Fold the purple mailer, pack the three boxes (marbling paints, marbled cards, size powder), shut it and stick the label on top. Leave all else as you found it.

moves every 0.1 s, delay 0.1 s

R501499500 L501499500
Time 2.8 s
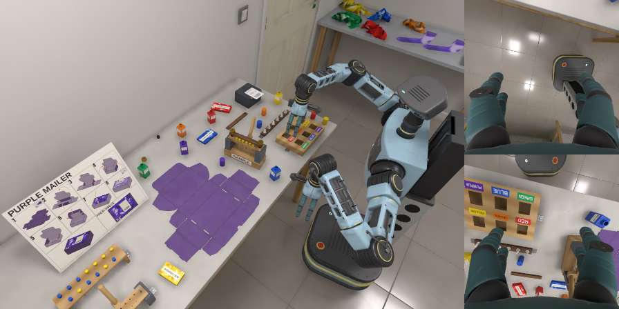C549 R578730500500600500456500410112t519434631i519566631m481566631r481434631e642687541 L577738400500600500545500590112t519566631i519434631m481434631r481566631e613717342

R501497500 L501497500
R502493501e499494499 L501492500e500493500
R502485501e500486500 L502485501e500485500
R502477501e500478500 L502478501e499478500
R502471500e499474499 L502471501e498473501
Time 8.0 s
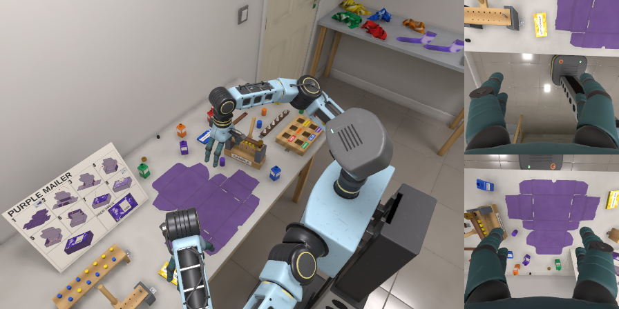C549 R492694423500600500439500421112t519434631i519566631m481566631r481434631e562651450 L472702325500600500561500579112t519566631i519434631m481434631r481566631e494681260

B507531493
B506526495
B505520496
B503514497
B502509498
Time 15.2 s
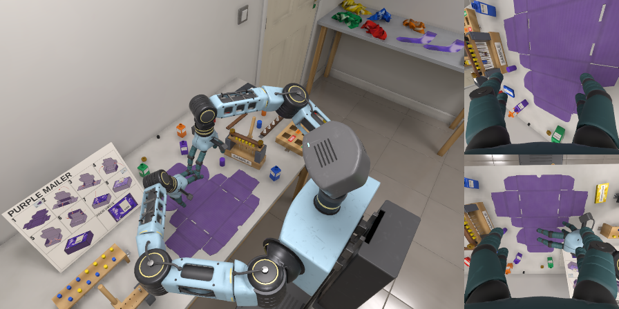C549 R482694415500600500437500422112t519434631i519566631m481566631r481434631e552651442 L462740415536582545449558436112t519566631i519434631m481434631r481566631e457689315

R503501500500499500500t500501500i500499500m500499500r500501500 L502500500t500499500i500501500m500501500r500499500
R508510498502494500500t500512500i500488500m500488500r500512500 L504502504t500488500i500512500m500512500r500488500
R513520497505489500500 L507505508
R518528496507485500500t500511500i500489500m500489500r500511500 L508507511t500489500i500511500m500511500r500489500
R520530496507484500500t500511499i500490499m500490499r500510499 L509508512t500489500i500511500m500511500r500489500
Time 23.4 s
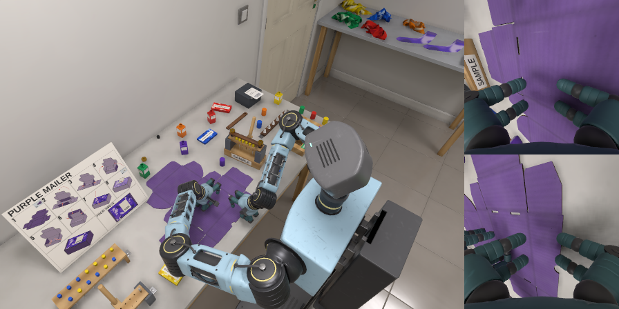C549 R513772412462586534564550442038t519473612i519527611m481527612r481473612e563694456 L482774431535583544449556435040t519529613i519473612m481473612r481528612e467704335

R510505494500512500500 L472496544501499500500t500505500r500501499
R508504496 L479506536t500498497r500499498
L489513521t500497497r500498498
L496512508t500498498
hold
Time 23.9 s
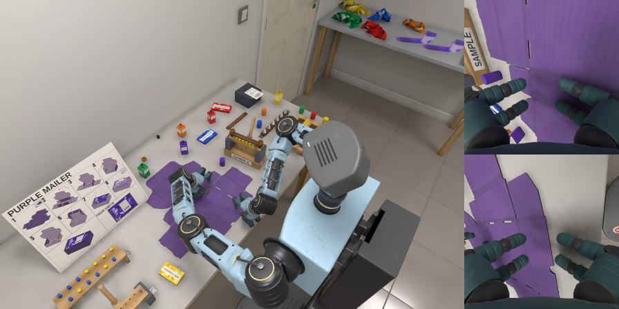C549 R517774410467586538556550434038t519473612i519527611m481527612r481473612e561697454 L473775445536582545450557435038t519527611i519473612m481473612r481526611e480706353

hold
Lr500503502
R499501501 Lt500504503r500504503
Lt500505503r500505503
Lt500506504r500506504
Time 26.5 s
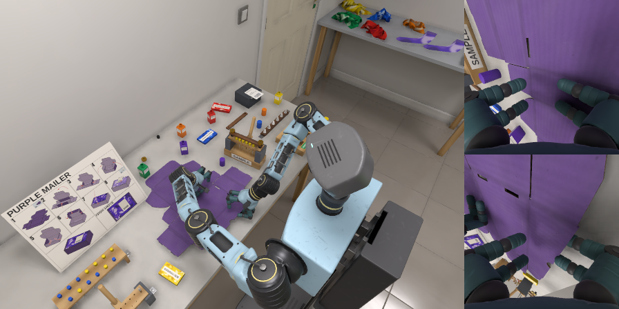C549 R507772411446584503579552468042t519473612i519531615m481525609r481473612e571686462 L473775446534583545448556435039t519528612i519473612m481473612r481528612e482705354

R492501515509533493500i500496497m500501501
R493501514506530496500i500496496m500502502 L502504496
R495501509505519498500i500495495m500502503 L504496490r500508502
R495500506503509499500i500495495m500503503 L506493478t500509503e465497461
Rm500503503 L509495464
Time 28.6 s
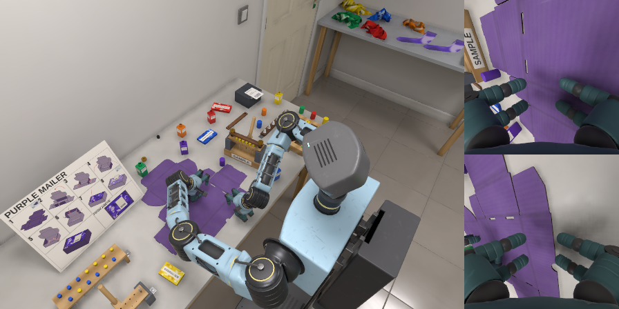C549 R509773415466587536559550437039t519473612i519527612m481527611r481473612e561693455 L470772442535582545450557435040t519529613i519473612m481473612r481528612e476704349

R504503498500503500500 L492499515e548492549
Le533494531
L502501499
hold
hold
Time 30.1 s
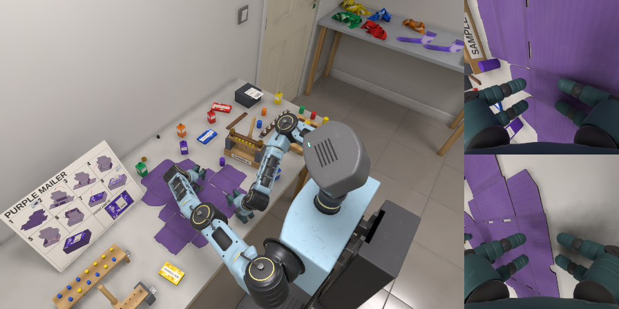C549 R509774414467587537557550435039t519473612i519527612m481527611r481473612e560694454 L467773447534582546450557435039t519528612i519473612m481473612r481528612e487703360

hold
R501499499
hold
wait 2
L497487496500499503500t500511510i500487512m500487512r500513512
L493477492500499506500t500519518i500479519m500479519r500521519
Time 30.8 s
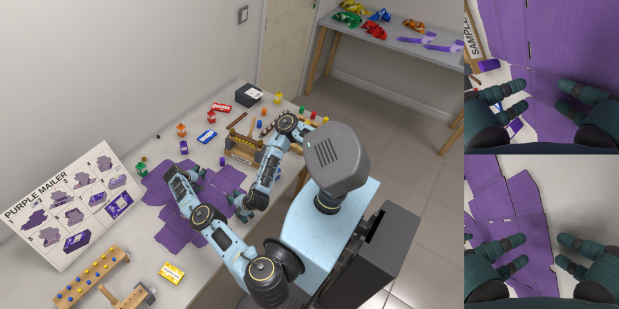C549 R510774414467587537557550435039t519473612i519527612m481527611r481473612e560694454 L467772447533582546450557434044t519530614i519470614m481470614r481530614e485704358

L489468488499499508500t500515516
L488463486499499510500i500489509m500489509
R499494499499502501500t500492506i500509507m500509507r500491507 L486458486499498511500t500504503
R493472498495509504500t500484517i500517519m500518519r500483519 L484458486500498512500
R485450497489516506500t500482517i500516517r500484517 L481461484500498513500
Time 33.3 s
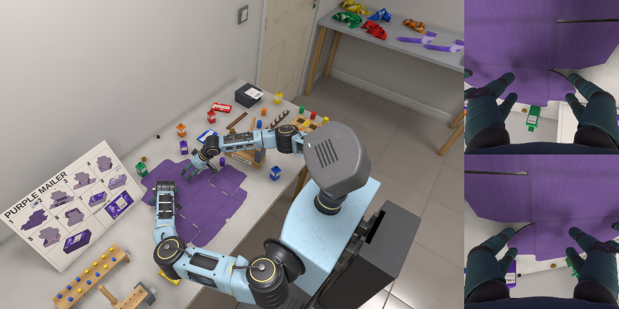C549 R459770462453588509449481416081t518452631i519549631m481549631r481451631e559704450 L432770425478588542434519427081t518548631i519451631m481451631r481549631e464702330

hold
Rt500499501
R501501496 L504502499
R503501491 L509501499e499499497
R507501488t500499500 L514501499501501499500e498498496
R512501487499501501500t501500500 L517501497
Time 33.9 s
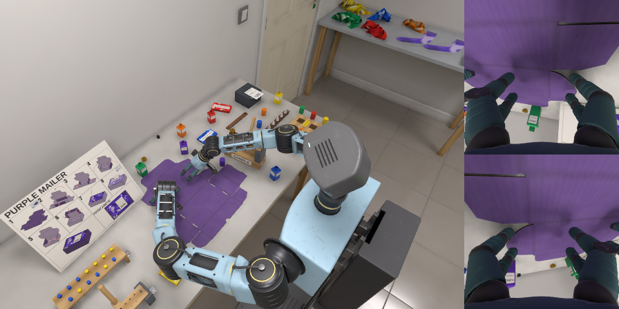C549 R459770460453588509449481416082t518450631i519549631m481549631r481451631e560704451 L434770425478588542434519427083t518550631i519451631m481451631r481549631e463702330

R518501488499502501500 L519501496501502499500
R523501488499504500500e520498513 L521501494501503499500
R527501488500505500500 L523501493501504499500t501498500
R529501488500505500500t501501500 L524501492500505499500
R530501487499505500500 L525501492500505498500
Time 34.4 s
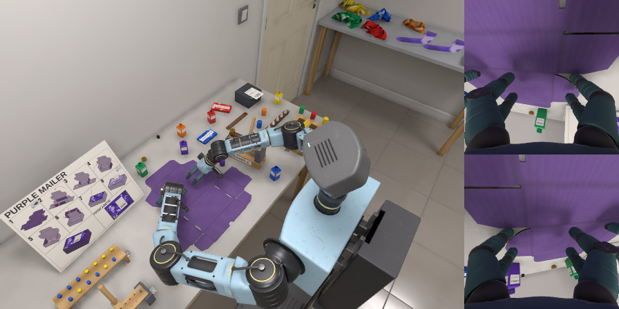C549 R468770455453587512445481419082t518451631i519549631m481549631r481451631e568703456 L442770423480588544430519431082t518550631i519451631m481451631r481549631e462701325

R530501487499505500500 L525501493500505499500t501498500
R527501488499504500500 L523501493501505499500
R523501490499503500500 L519500494501504499500
R517501492 L514500496t501498500
R510501495500501499500
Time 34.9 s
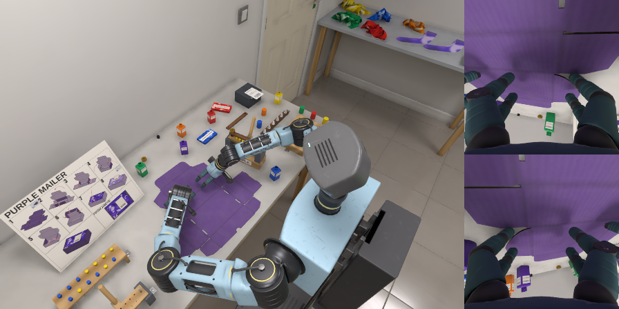C549 R478770451453587514440480422081t519451631i519549631m481549631r481451631e577704460 L450770420483588545426519436081t519549631i519451631m481451631r481549631e461702321

R505501498500501499500
R502501499
R501501499
hold
R502499498500499500500t500505498i500493497m500493497r500506498 L502499499500500499500t500494498i500507497m500507497r500493497
R504492496503494498500t500512488i500487487m500487487r500512488 L501493501500500497500t500487488i500513487m500513487r500486487
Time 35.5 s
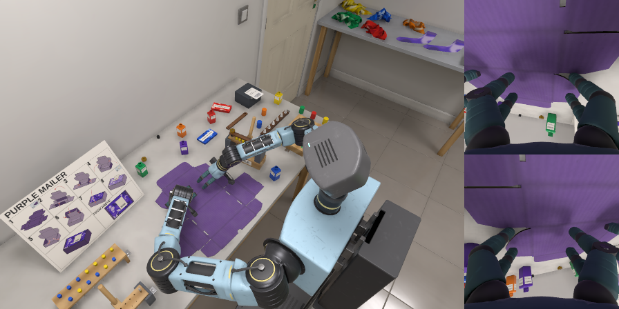C549 R479770450454588514440481423079t519452631i519548631m481547631r481452631e577704460 L451770420484588545426519436078t519547631i519453631m481453631r481547630e461702321

R508484491507489495500t500514486i500484485m500485485r500514486 L502487503500501494500t500484485i500515485m500515485r500484485
R517483480511483492500t500515484i500485484m500485484r500516484 L506485506500501492500t499486484i500515484m500515484r500485484
R527488468514480490500t500504498i500496499m500496499r500505499 L514489509500501491500t499499500i500505499m500505499r500496499
R536494459516477489500t500509497i500485495m500485495r500516494e502490504 L524496514500501489500t499491496i500516493m500516493r500484493
R542497454517474488500t500502499i500497499m500497499r500502499e498491502 L531501518500502487500t500497498i500504498m500504498r500496498
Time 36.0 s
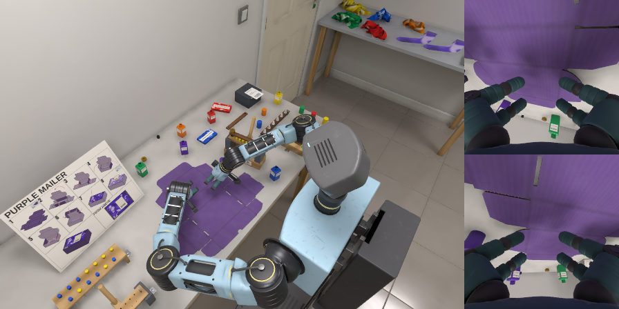C549 R487765441460590518459500409043t519470617i519529617m481529617r481471618e578700461 L455766423494589545428527437043t519530618i519472617m481472617r481528617e461701324

R544499451518472487500t500510494i500485492m500485492r500514492e493492500 L535505520500502485500t499488492i500515491m500515491r500485491
R544500451519471486500t500499496i500503496m500503496r500497495 L536506520499503483500t500502497i500496497m500496497r500505497
R544500451520470485500t500504496i500494495m500494495r500506495 L537507520499503482500t500495496i500506494m500506494r500494494
R544500451521470485500t500496500i500507500m500507500r500494499 L536507520500503482500t500505501i500492501m500492501r500508501
R544500450521470485500t500497500 L535507519500502482500
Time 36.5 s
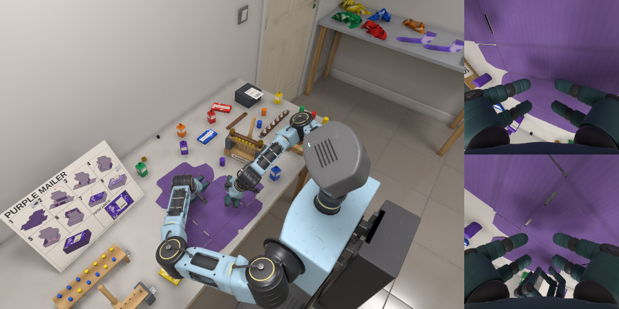C549 R505765421468590528502531405030t519476611i519521611m481522611r481478611e573697460 L470769432518588543434544439028t519523610i519479610m481479610r481521609e466706333

R543501451520470485500 L533507518500502483500
R540504455519472486500 L529508515500502485500t500502500e517508523
R536510460517475487500 L524509513500502488500
R526521471512482491500 L517514509500501492500
R517528481508489494500 L511516505500500495500
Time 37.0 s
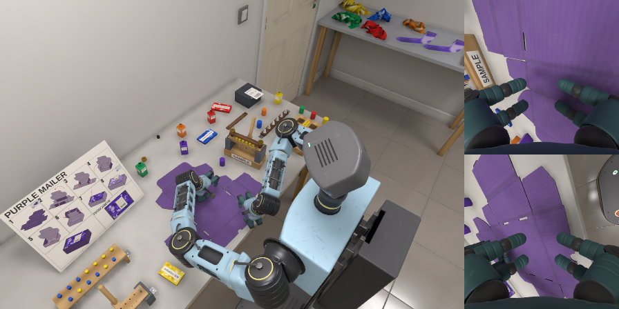C549 R521768403471587540544549425038t519473612i519527612m481527612r481473612e559700451 L483773439538583542443556440039t519527612i519473612m481473612r481527612e474710342

R509522491504495497500 L506512502
L503506500500500499500
hold
R501501500 Lt500502502r500503502
Lt500503503
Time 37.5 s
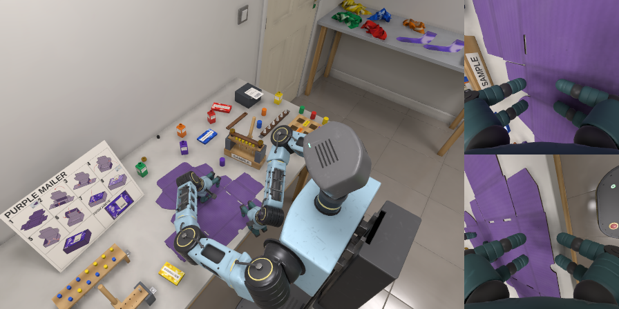C549 R523774401471586542549551429038t519473612i519527612m481527612r481473612e557703448 L483775439539582542444557440036t519525610i519473612m481473612r481525610e475711344

Lt500504503r500504503
Lr500505503
Lt500505503r500505503
Lr500505503
R500500501 Lt500506504r500506504
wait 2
Lt501506503r500506503
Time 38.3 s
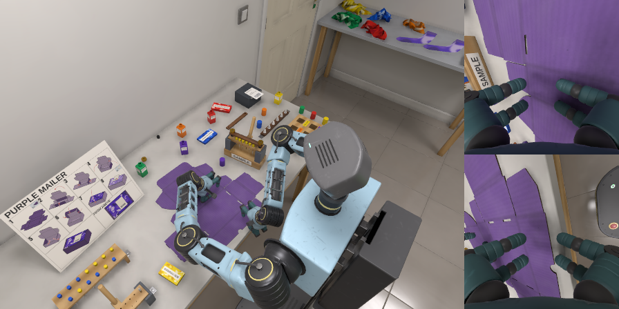C549 R523774401471586542549551429038t519473612i519527612m481527612r481473612e557703448 L484775440539582541444557440037t518526611i519473612m481473612r481527612e475710344

Lt501507503
Lr500506503
R500502500501500498500
R500506501503499496500 Lt500507503r500506503
R498508503504499495500
R496506505504500496500 Lt500507503r500507503
R494503507503504497500e495498497
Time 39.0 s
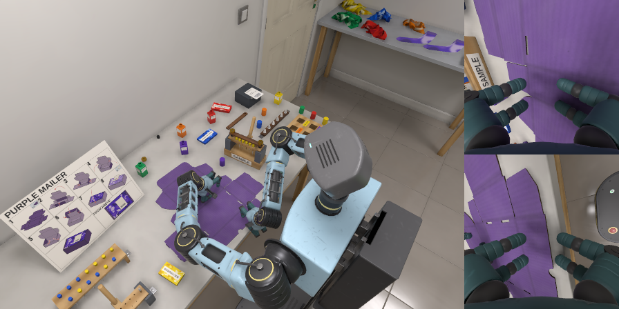C549 R523776402475586545551551431038t519473612i519527612m481526611r481473612e555704447 L484775440539582541444557440038t519527612i519473612m481473612r481527612e476710344

R493501509502510499500
R494500510496511505500 Lt500507503
R497499508488508515500m500503502
R497498508481503525500
R497497507476500532500
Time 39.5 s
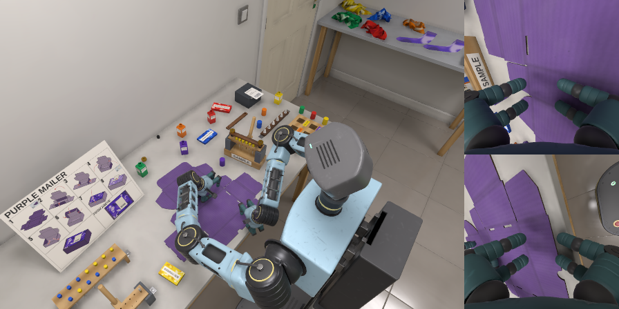C549 R522776404469587539538549421038t519473612i519527611m481529613r481473612e561703452 L484775440539582541444557440039t518527612i519473612m481473612r481527612e476710344

R495496505478491529500
R492495504486480523500m500498498
R491496503494477514500i500503502 Lt500507503
R493498502499484508500i500503502m500497498e521491511
R495499502m500497497 Lt500507503
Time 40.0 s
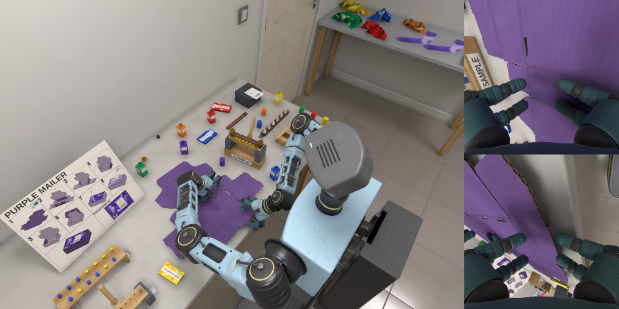C549 R519774404440579511542543420037t519473612i519526611m481529613r481473612e577699461 L484775440539582541444557440039t519528612i519473612m481473612r481528612e476710344

Ri500503501
hold
hold
R491500501503481503500e516496505
R486498499509462503500m500497497e523491508
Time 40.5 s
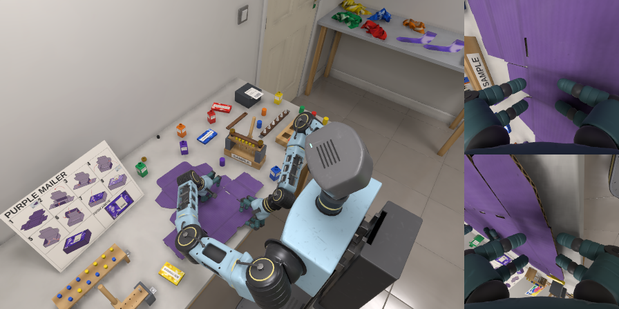C549 R518774404438578507548545424038t519473612i519527611m481528612r481473612e580698463 L484775440539582541444557440039t519528612i519473612m481473612r481528612e476710345

R485496495522451496500i500503502e497482503
R487495493533456488500e458473492
R489496501530484484500
R490498513521515486500i500500499
R490500522512538490500m500501501
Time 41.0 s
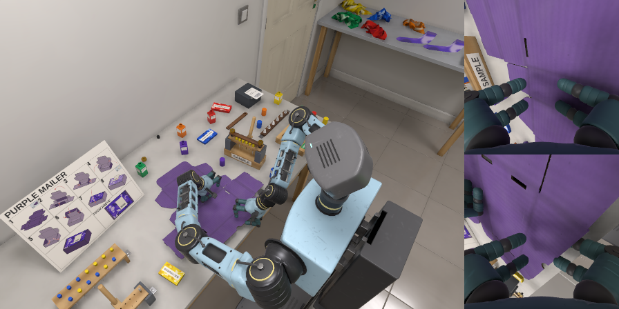C549 R514773403448585509579552467042t519473612i519531614m481524609r481473612e570691461 L484775440539582541444557440039t519528612i519473612m481473612r481528612e476710345

R491501523509544493500i500498497m500502502
R492501517506533496500m500503503
R494500510504519498500i500497496m500503503
Rm500503503
Ri500497496
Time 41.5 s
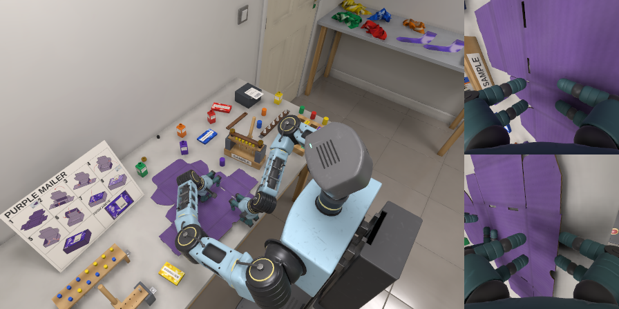C549 R513773409463587534563550441040t519473612i519529613m481528612r481473612e562697455 L484774440539582541443557440039t519528612i519473612m481473612r481528612e476710345

Rm500501501
Ri500498497
Lr500505502
R496496503
R495492505500499500500m500499499
R492486507501499501500
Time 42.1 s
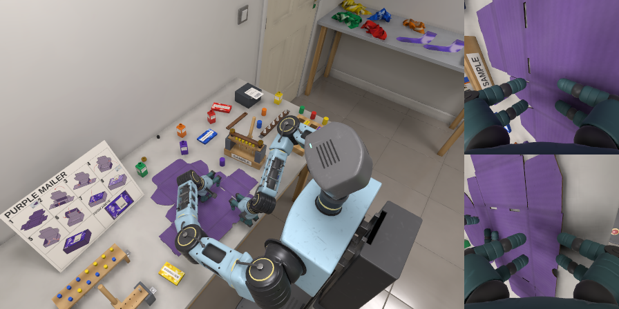C549 R513773409464587534563550441039t519473612i519528612m481529613r481473612e562696455 L484774440539582541444557440039t519528612i519473612m481473612r481528612e476710344

R490482509502499502500
R486479512503500503500i500498497m500499499
R483478514504500504500m500499499
R479478518505500506500
R478480519506500507500
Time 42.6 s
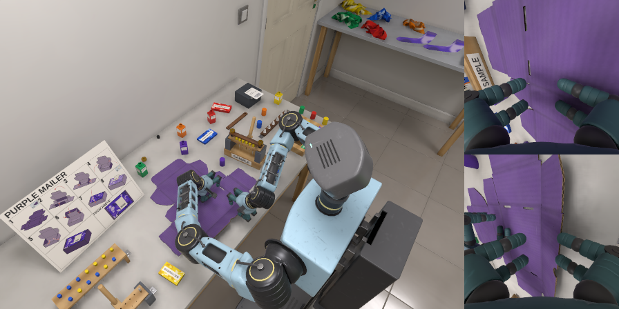C549 R509765413461585536562553443038t519473612i519527611m481527611r481473612e563691457 L484775440539582541444557440039t519528612i519473612m481473612r481528612e476710344

R482486516506500507500
R489493510i500500499m500501501
Ri500501500
Rm500501501
hold
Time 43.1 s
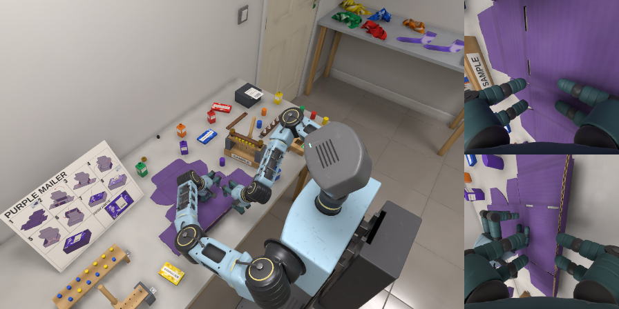C549 R504760418455580541559560446037t519473612i519526610m481527611r481473612e563689457 L484775440539582541444557440039t519528612i519473612m481473612r481528612e475710344

Ri500501500m500501501
R499499503501500501500
R498498511504500504500i500501501m500501502
R498498519507500507500i500501501
R496500524508500509500i500502501m500501501
R494502525507500508500m500501501
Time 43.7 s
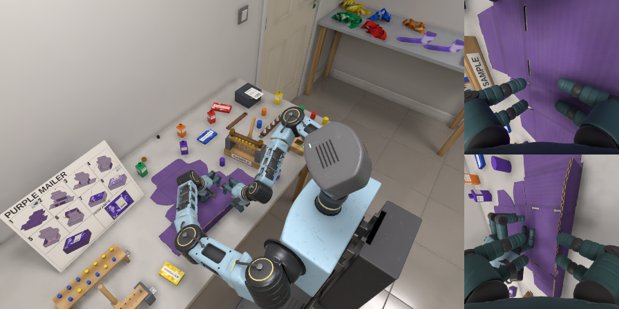C549 R503759422451574545555567450038t519473612i519527611m481528612r481473612e565688459 L484775440539582541444557440039t519528612i519473612m481473612r481528612e476710344

R490505522506499507500e503497502
R487508518506500506500e498501499
R489512513506500507500i500501500
R492513508507500507500i500500501m500499500
R496512505507500507500i500500501
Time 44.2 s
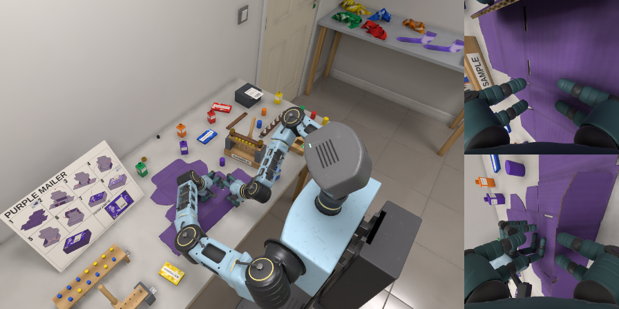C549 R499763429444565551548576456039t519473612i519527612m481527612r481473612e565690458 L484775440539582541444557440039t519528612i519473612m481473612r481528612e475710344

R498509502506500507500i500501500
R499506501504500505500i500501500
R500502500502500502500m500503501
R503496497499500499500i500503501 Lt500506502
R507490493497500497500m500505502
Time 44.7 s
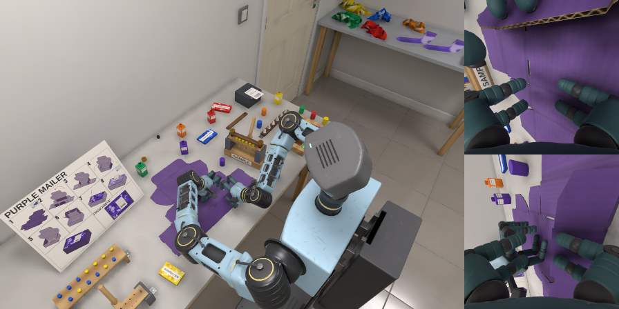C549 R499764430440559554544581460037t519473612i519526611m481525611r481473612e564692457 L484775440539582541444557440039t519528612i519473612m481473612r481527612e475710344

R510484491495500495500i500503502m500505502
R512481491491502493500t500495504i500508506m500510506r500495504
R512480496483508494500m500510506
R513481500475515496500i500505503m500509504 Lt500507503
R515484501469520498500i500501500m500506502
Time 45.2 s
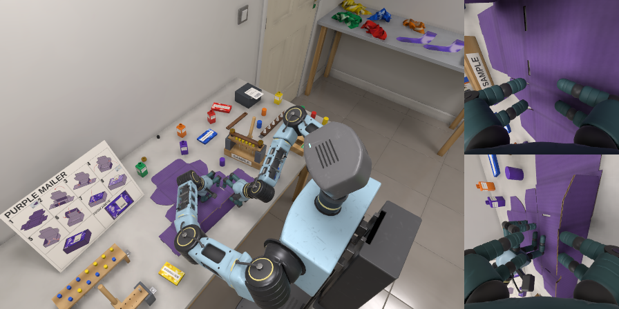C549 R504757427449573546546568443049t519468615i519533616m481535617r481469615e570688461 L484775440539582541444557440039t519527612i519473612m481473612r481527611e475711344

R517488499467522499500
R520493496467522499500i500499499m500500499 Lt500507503
R522497493467522498500m500497498
R522500492467522498500
R522500492467522498500 Lr500506503
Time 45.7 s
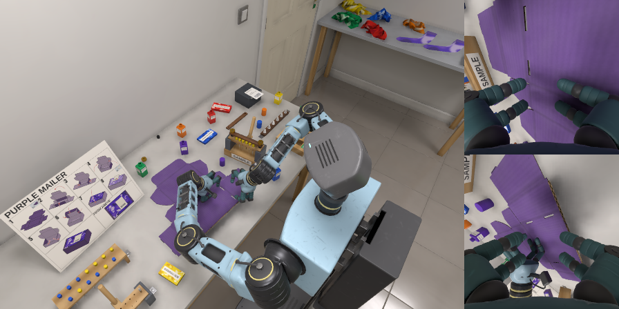C549 R512755425462590520521530407048t519468615i519532615m481533617r481468616e586688466 L484775440539582541444557440039t518527612i519473612m481473612r481527611e475710344

R522501492467522499500m500499499
R523501491467522499500e545498503
R523502491467522499500e546499500
R523502491467521498500
R523502492467521498500
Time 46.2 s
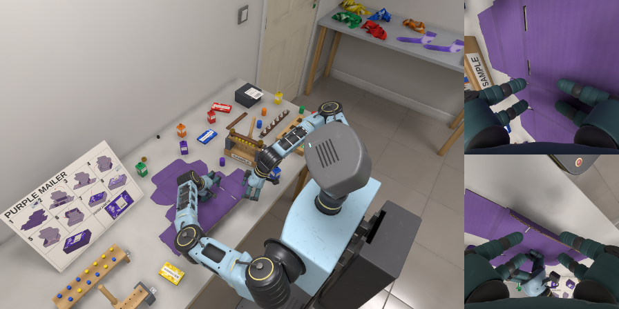C549 R522755420465593487489482402047t519468616i519532615m481532616r481468616e605689467 L484775440539582541444557440039t518527612i519473612m481473612r481527612e475710344

R523502492467521498500 Lt501508503
R523502492467522498500
R524503491467522498500
R524503491467522498500 Lr500506503
R521503492470520499500
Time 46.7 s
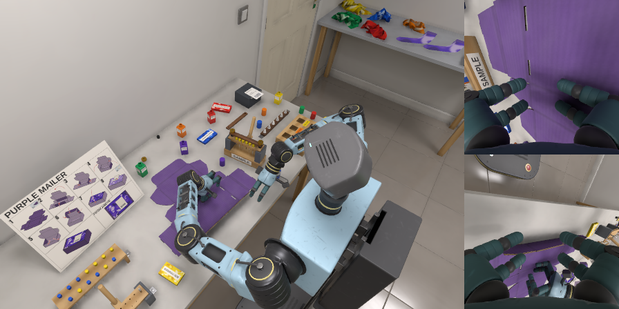C549 R532756416457579456460440431047t519468616i519532615m481532616r481468616e624688462 L484775440539582541444557440039t517527611i519473612m481473612r481528612e475710344

R513502495480513499500
hold
Lt501508504
hold
R500500499 Lt501508504
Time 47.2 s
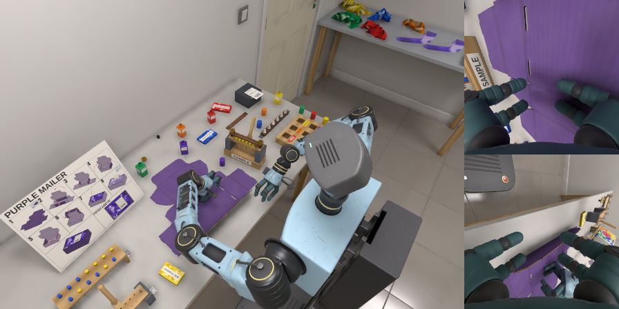C549 R535756415452571448452429448047t519468616i519532615m481532616r481468616e630687460 L484775440539582541444557440039t519528612i519473612m481473612r481528612e475710344

hold
L504501495t500508503
L508494490
L518492478501499499500r500505502
L528493464t500501501i500503499m500503499r500499500
L535496455501499499500t500492496i500509496m500509496r500489495
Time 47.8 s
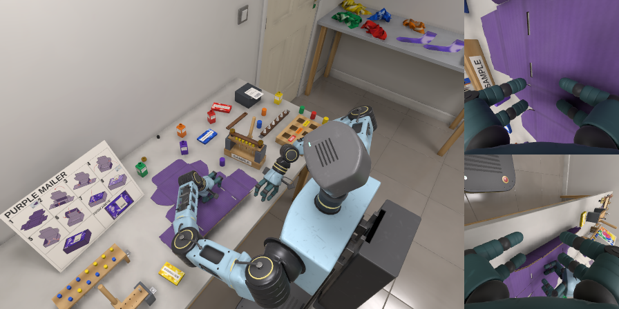C549 R535757415453571448452429448047t519468616i519532615m481532616r481468616e630687460 L486773438539582541444557440043t519531615i519473612m481473612r481531614e473711340

L537498453501499499500t500485492i500516492m500516492r500480490e483501456
L533499460t500499499i500499500m500499500r500499499
L528500468t500504500i500492503m500492503r500506501
L523500475t500506502r500510503
L521500479
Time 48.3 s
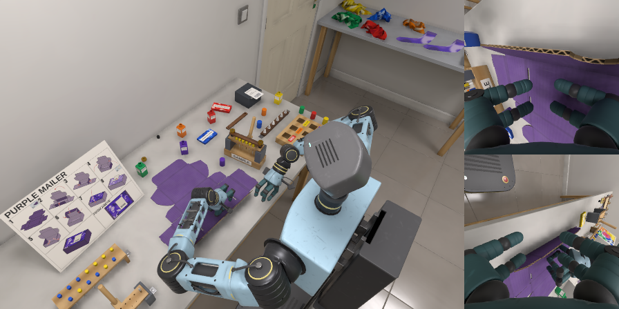C549 R535756415453571448452429447047t519468616i519532615m481532616r481468616e630687460 L501772420538582543445558439034t519526612i519476610m481476610r481524611e465712322

L515499485
hold
L482499497
L450498501
L424497504
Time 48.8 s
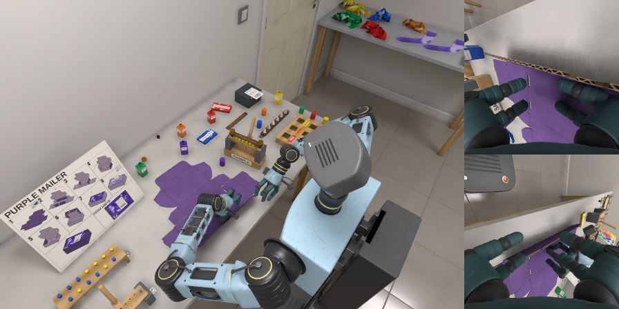C549 R536756415453571448453429447047t519468616i519532615m481532616r481468616e630687460 L502772415539582543445558439038t519527612i519473612m481473612r481527612e464711318

L414496504
L414497504
L419499503
L439507502
L463515501500499501500
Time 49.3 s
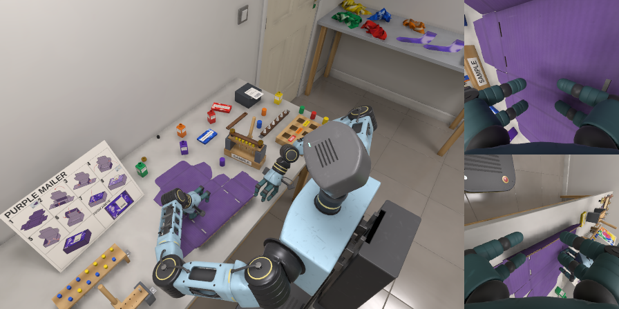C549 R535756415453571448452430447047t519468616i519532615m481532616r481468616e630687460 L467771418540581542446558440038t519527612i519473612m481473612r481527612e465709323

L484516500
L495511499
hold
Lt500503501
Lr500503502
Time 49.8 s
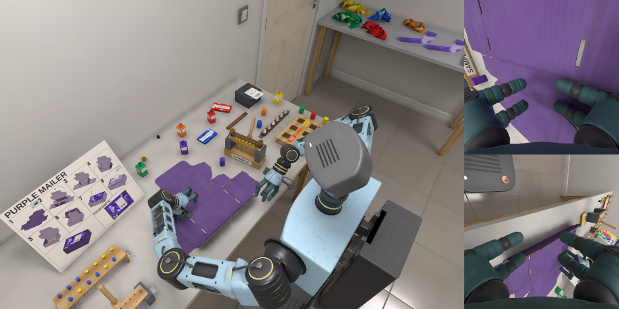C549 R536756415452571448453429447047t519468616i519532615m481532616r481468616e630687460 L460775418539582543445558439036t519525610i519473612m481473612r481525610e466710326

Lt500504502r500504502
R498503499 Lt500505502r500505503
R493514499500501500500 Lt500506503r500506503
R487525499
R484532500500502500500 Lt500506503r500507503
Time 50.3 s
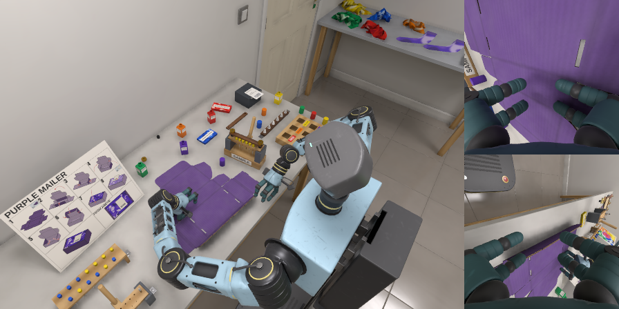C549 R534759415452571448452429448047t519468616i519532615m481532616r481468616e626689461 L460775418538582543445557439036t519525611i519473612m481473612r481525610e466710326

R482529501 Lt500507503r500507503
R480514507
R478499511 Lt500507503r500508503
R477491512 Lt500508503r500508504
R477490506
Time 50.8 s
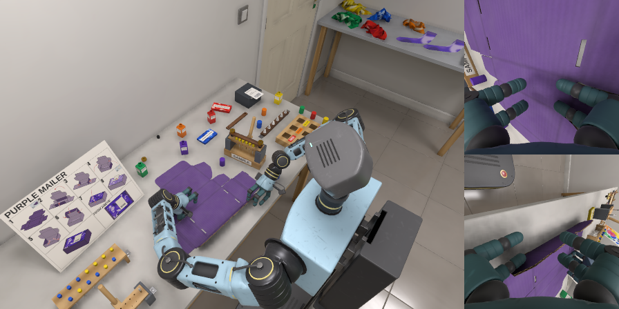C549 R527767417452571448452429448047t519468616i519532615m481532616r481468616e619693463 L460775418538582542445557439037t519526611i519473612m481473612r481526611e466710326

R476493496e478502505 Lt500508503r500508504
R474496484e472502506
R470498473 Lt500508503
R469500466
R472500466 Lr500508503
